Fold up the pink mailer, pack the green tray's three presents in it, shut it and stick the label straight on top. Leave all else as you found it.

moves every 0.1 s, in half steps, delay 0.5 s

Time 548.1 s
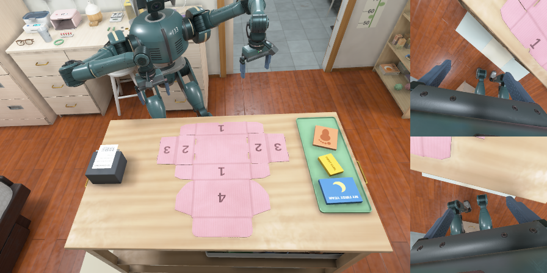C550 R427687465501600500409501458110e352644462 L537672478500600501409500458110e542630552

hold
R500496500 L500496500
R500488500e500488500 L500488500e500488500
R500476500e500476500 L500476500e500476500
R500466500e500464500 L500466500e500464500
R500456500e500458500 L500456500e499458499
R500448500e501454501 L500446500e499454499
R500450500e501454501 L500448500e499456499
R500458500e500458500 L500460500e500458500
R500460500e500460500 L500460500e500458500
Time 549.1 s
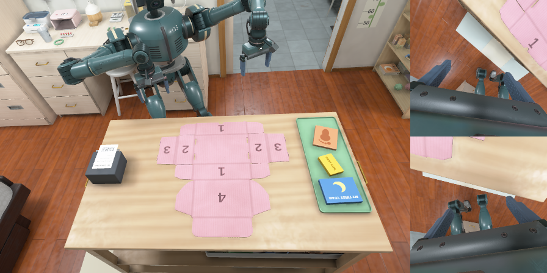C550 R427683465501600500409501458110e352642462 L537668478500600500409500458110e542627552

R500460500e500460500 L500460500e500460500
R500458500e500460500 L500458500e500460500
R500462500e500460500 L500462500e500460500
R500462500e500460500 L500462500e500460500
R500460500e500460500 L500460500e500460500
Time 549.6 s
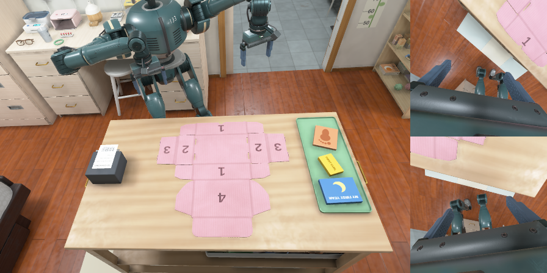C550 R427670465501600500409501458110e352630462 L537655478500600500409500458110e541616552

R500460500e500460500 L500462500e500460500
R500464500e500462500 L500462500e500462500
R500464500e500462500 L500462500e500462500
R500462500e500462500 L500462500e500462500
R500462500e500462500 L500462500e500462500
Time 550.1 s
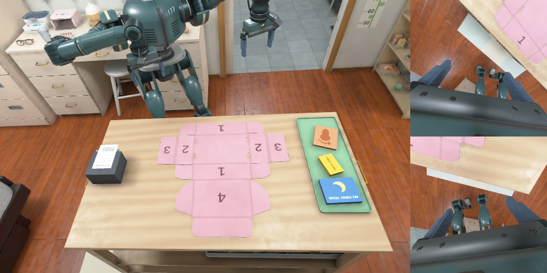C550 R427659465501600500409501458110e352619462 L537644478500600501409500458110e541605552

R500464500e500464500 L500464500e500462500
R500464500e500462500 L500464500e500462500
R500468500e499466499 L500470500e503466500
R500478500e499472499 L500480500e504472501
L500492500
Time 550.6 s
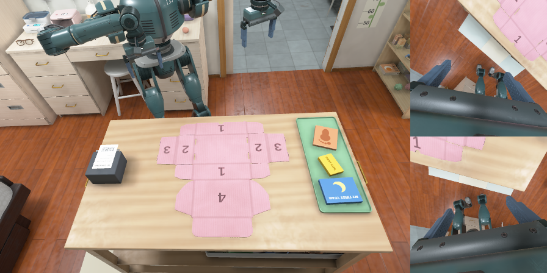C550 R427649465501600500409501458110e352608462 L537634478500600500409500458110e541594552

hold
hold
hold
hold
hold
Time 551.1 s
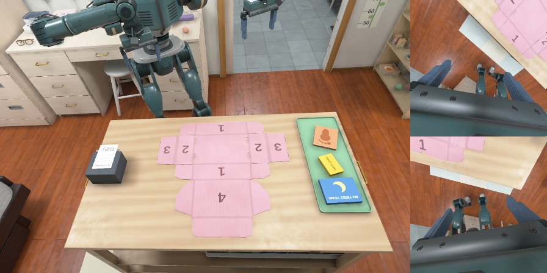C550 R427641465501600500409501458110e352599462 L537626478500600500409500458110e542585552

B501502498
B504506494
B507511490
B510515486
B512518483
B514522479
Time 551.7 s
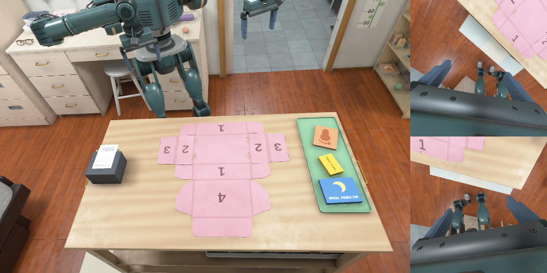C550 R427641465501600500409501458110e352599462 L537626478500600501409500458110e542584552

B516525475
B519528472
B521531470
B522533468
B523535466
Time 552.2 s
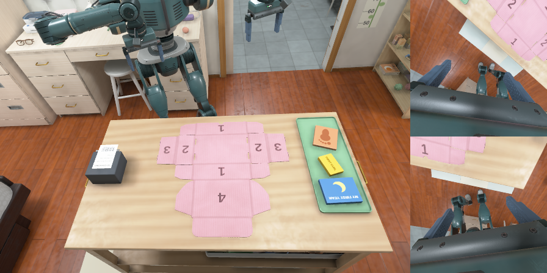C550 R430641464501600500407501463110e355599464 L541626472500600500407500462110e548584546

B524536465
B525537464
B526538463
B526538463
B525537464
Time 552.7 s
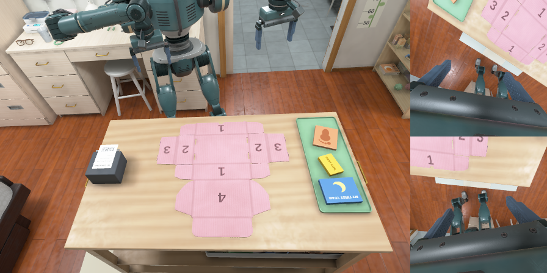C550 R438641460501600500404501473110e363599469 L549626456500600500404500473110e564584530

B524535466
B523534467
B521532469
B520530470
B518527473
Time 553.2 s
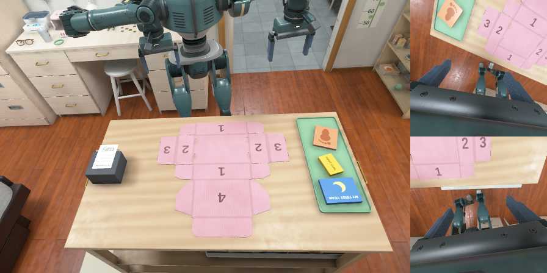C550 R447641454501600500401501487110e373599473 L556626435500600501401500486110e581584506

B516524477
B513520481
B511517484
B508513487
B505509491
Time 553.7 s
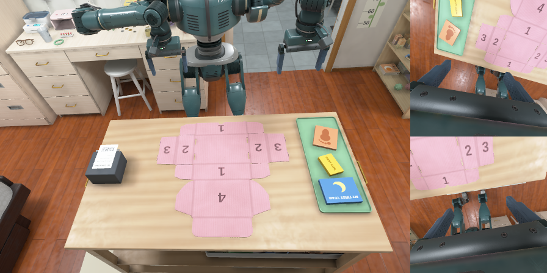C550 R454641448501600500400501498110e383599476 L560626416500600500400500498110e593584483

B502504496
hold
hold
hold
hold
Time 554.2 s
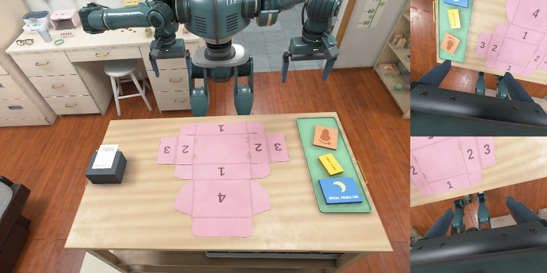C550 R457641444501600500400501505110e389599477 L561626405500600501400500505110e599584469

hold
R503500500501500499500
R508502503503502494500
R520506506504504490500
R528508509506508483500
R538508510509510477500e500504500
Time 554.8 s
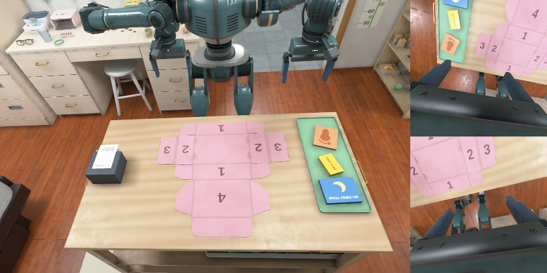C550 R457641445501600500400501505110e390599477 L561626405500600500400500505110e600584468

R547506513512512475500e500502500
R555504516516516470500e497508500
R562500518519520465500e494516500
R569494516522524459500e494516500
R573486515527528456500e494516500
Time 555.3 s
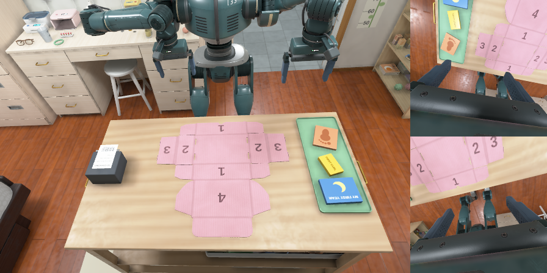C550 R462643446511599503401510509110e390601476 L561626405500600500400500505110e600584468

R578476511533534454500e494520500
R579466504536538451500e494524500
R576456495540542450500e493524501
R571448484546546450500e491522503
R561442468551552450500e496520501
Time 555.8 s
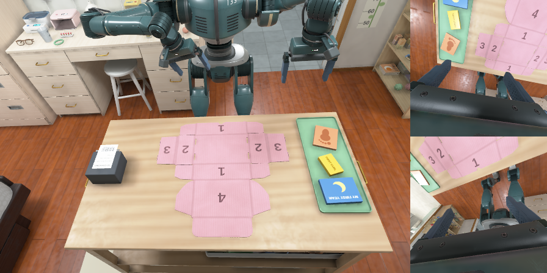C550 R479642450543589515412537531110e389603476 L561626405500600500400500505110e600584468

R550440451557554450500e496522501
R536444434563558450500e496526501
R519450417567562451500e494528503
R501460401570564451500e493532504
R484478392571564453500e494530503 Le501500501
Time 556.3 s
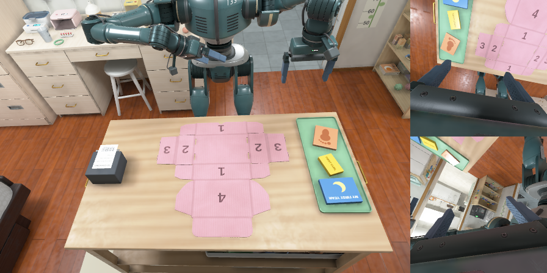C550 R499631449583553518454547575110e388608476 L561626405500600500400500505110e600584468

R472498388575564454500
R466520391581564457500
R467538401584562460500
R475558418585558461500
R485578439587554463500e526522475
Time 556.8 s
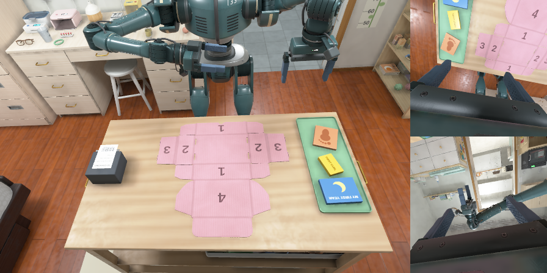C550 R503618425597506478522489597110e386616477 L561626405500600500400500505110e600584468

R493598459588552467500e533528471
R499610482588550473500e533522471
R501616504586548480500e536518471
R500622525584546488500
R498614544578544494500
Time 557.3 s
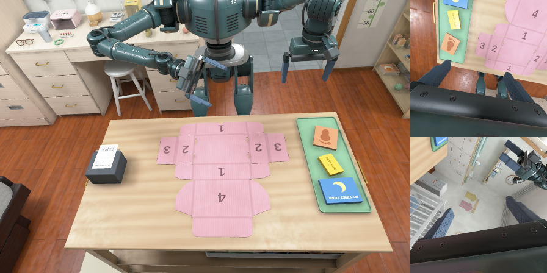C550 R496628402576507436545422544110e388620475 L561626405500600500400500505110e600584468

R496610562572542499500
R495600575568538506500
R492588581562536512500
R491572585556532515500
R488558585549528516500
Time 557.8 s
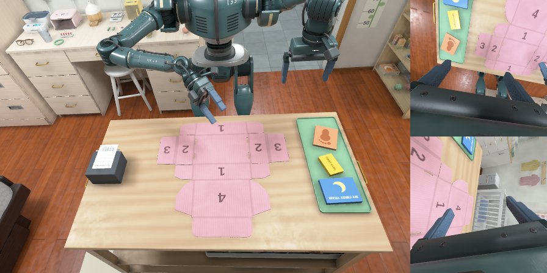C550 R496658402550552430527414456110e397626467 L561626405500600500400500505110e600584468

R485546582544524519500
R485536573538518519500
R485526565531514517500
R485518556524512516500
R488512545520510514500
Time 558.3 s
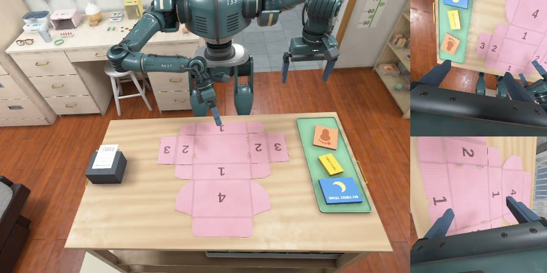C550 R494682423524588459508456411110e406630462 L561626405500600500400500505110e600584468

R491508534515506510500
R494504523510504507500
R497502511506502503500
hold
R500500500
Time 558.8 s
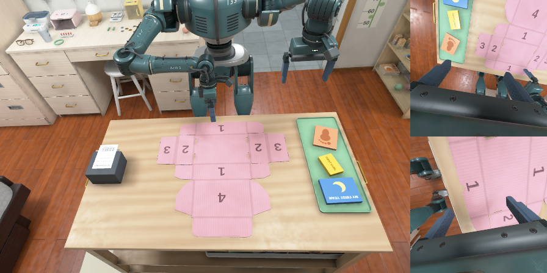C550 R490690441505599485498485401110e412633459 L561626405500600500400500505110e600584468

hold
hold
hold
L497502500501500501500
L491506503501500504500
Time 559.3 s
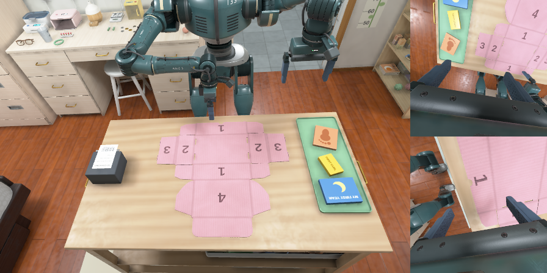C550 R489691445500600491496491400110e414633458 L561626405500600500400500505110e600584468

L484510504504498507500
L477512505506496509500
L469516508507496513500
L462518512508494517500
L456520515511492520500e500510494
L450522518514492523500e497512491
L443522519518490524500e497516491
L438522522522488529500e499524487
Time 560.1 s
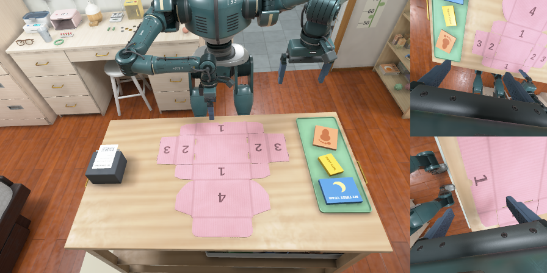C550 R489691445500600491496491400110e414633458 L558628406496600503400496503110e600586467

L432518525524486530500e500524489
L430514529528484531500e500524489
L426508530531480534500e500526489
L423504530535478536500e502528490
L423496530541478536500
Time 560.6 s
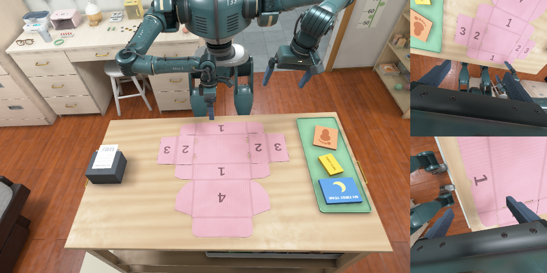C550 R489691445500600491496491400110e414633458 L545634410477596514403477494110e599589465

L422488529546476536500
L426482525553472535500
L432476519558472533500e499536490
L435470513563470533500e499536490
L439464504569470533500e500542492
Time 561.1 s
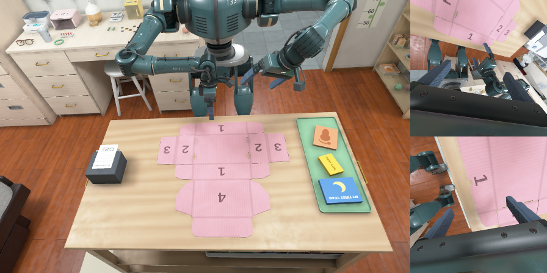C550 R489691445500600491496491400110e414633458 L526637418446578531416455470110e599596462

L449460491575470533500e501550493
L458462480582472532500e499552493
L468466467587474532500e500550497
L478474457590476529500e501546499
L486484446597478528500e500552500
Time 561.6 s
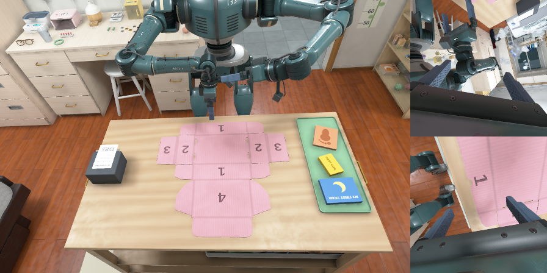C550 R489690445500600491496491400110e414633458 L504630424415531543447462424110e599609458

L495496435603480528500e500556503
Re503504500 L504514426607482529500e503554506
L511534422609486531500e503552509
L516556422611490531500e501556510
L521574427616492532500e503554514
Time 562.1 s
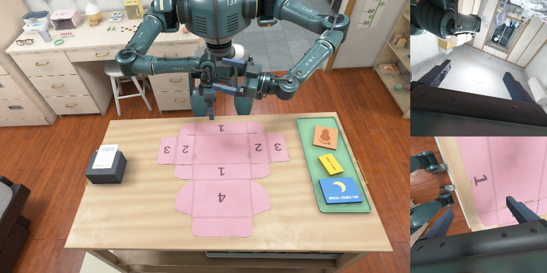C550 R489691445500600491496491400110e414633458 L495621416405478523472524407110e599622457

L526594430627494535500
L535598433633498538500
L539576445621502535500e521528524
L544544457606504531500e527514524
L548518467593504529500e531498523
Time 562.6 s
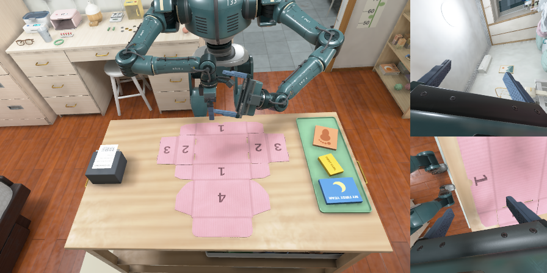C550 R489691445500600491496491400110e414634458 L497628398414454478467584457110e599633459

L553502474585500526500e531490520
L555496479580496525500e531488523
L560494487578492525500e531486523
L562494495578488525500e529488524
L565494504575484525500e528488523
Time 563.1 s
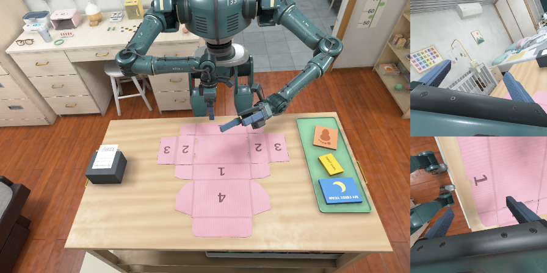C550 R489691445500600491496491400110e414633458 L507649381424485436440557557110e605642466

L566492511573482526500e528488526
L566492513572478525500e524486521
L561500519570476521500e517486514
L549512519569474514500e506496506
L525538509566476505500e486504486
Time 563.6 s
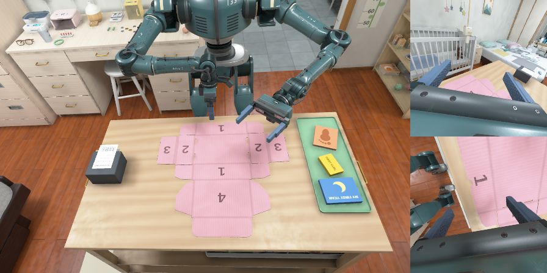C550 R489691445500600491496491400110e414633458 L521648377428513432431497573110e611640471

L489570497557484492500e458510457
L456588490547496482500e437514441
L442588492538502476500e426512438
L441580499531504475500e426508444
L445572506529506475500e427504451
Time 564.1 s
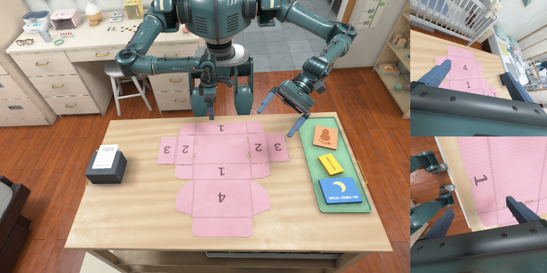C550 R489691445500600491496491400110e414633458 L537647381436544438426444537110e617637476

L449566511526506475500e426508458
L452556514523506475500
L456550518522506473500
L460540519520504475500
L464534521519504476500e434498478
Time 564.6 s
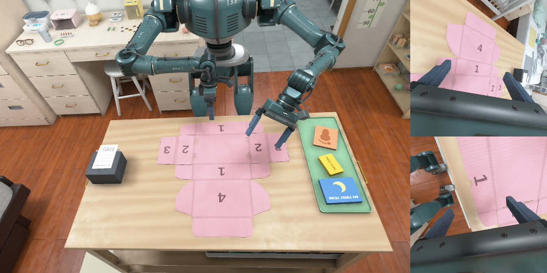C550 R489691445500600491496491400110e414633458 L527668380448575460416447509110e601640462

L469528522516504476500e437504484
L473522521514502478500
L476518521513502479500
L480512520510502482500
L483510520509502483500
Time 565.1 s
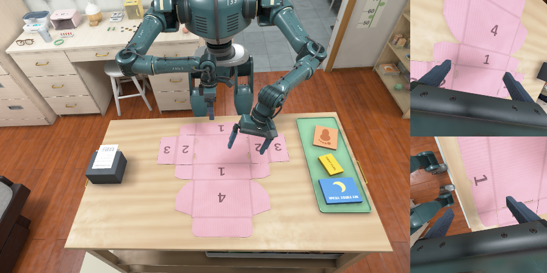C550 R489691445500600491496491400110e414633458 L515683384467592481406467504110e581640452

L486508517507502485500
L487506513506502486500
L490504510506500489500
L493502510503500492500
L494502508503502494500
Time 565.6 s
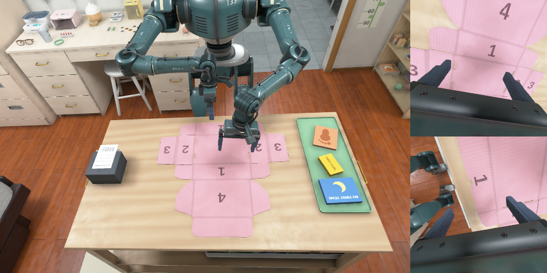C550 R489691445500600491496491400110e414634458 L507689390486599494401486503110e567639449

L497500506501502496500
hold
hold
hold
R500526500500500503460 L499542499
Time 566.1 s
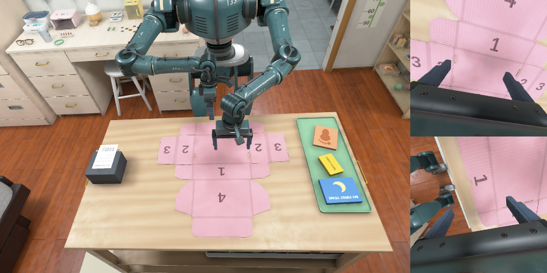C550 R489691445500600491496491400110e414633458 L504690394498600499400498504110e559637448

R500550500500500503460 L499582499501498499500
R500562500500500500460 L500596500
R497560500500500500460 L501582499500500500500
R499558501500500500462 L500562500
R501550501 L500544500
